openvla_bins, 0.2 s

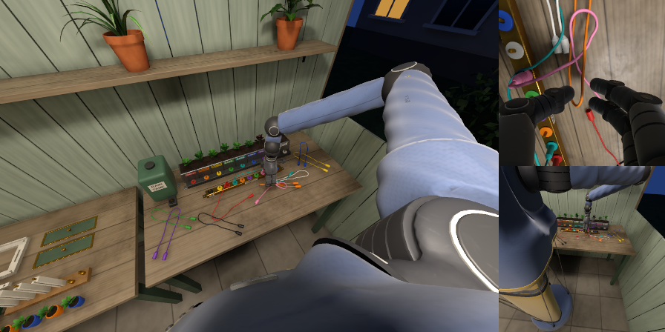R 110 80 972, 1 66 75, 17 74 -66, 20, tips 0 -22 176, 15 21 178, -15 21 178. Base. Camera 1734, 0 -66 -75

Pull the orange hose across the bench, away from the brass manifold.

129 139 139 128 128 128 35 128 128 128 128 128 128 128 128 128 128 128 128
